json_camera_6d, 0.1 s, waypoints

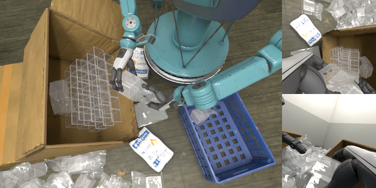R -55 -40 675, 15 85 51, -61 48 -63, 75, tips 16 -3 125, 21 85 125, 4 89 125. L 14 -3 648, -82 -43 37, 1 -66 -75, 59, tips 15 -12 124, 21 -85 128, 4 -87 125. Camera 1030, -4 -36 -93
{"right": {"position": [-0.055, -0.040, 0.675], "rotation": [0.780, 0.212, -0.590, -0.608, 0.484, -0.629], "gripper": 0.075, "thumb": [0.016, -0.003, 0.125], "index": [0.021, 0.085, 0.125], "middle": [0.004, 0.089, 0.125]}, "left": {"position": [0.014, -0.003, 0.648], "rotation": [-0.572, 0.614, -0.544, 0.007, -0.660, -0.752], "gripper": 0.059, "thumb": [0.015, -0.012, 0.124], "index": [0.021, -0.085, 0.128], "middle": [0.004, -0.087, 0.125]}}

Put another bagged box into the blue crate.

{"right": {"position": [-0.056, -0.041, 0.675], "rotation": [0.780, 0.215, -0.587, -0.609, 0.479, -0.633], "gripper": 0.070, "thumb": [0.016, -0.002, 0.125], "index": [0.021, 0.085, 0.125], "middle": [0.003, 0.089, 0.125]}, "left": {"position": [0.015, -0.003, 0.649], "rotation": [-0.571, 0.618, -0.540, 0.003, -0.657, -0.754], "gripper": 0.043, "thumb": [0.017, -0.038, 0.121], "index": [0.020, -0.078, 0.128], "middle": [0.004, -0.068, 0.122]}}
